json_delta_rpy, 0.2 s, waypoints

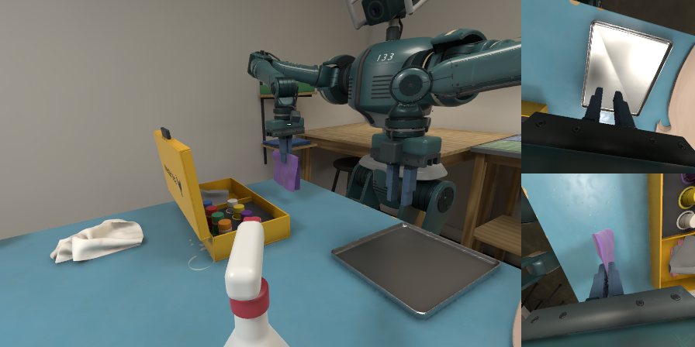R 393 -47 138, 1 0 -100, 100 7 1, 4. L 350 325 126, 0 1 -100, -5 100 1, 20. Base. Camera 792 669 338, -38 -88 -29, -91 41 -6

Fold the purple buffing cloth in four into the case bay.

{"right": {"position": {"x": 10.1, "y": -26.4, "z": 0.0}, "rotation": {"roll": -0.2, "pitch": 0.0, "yaw": 0.0}, "grip": 0.00}}
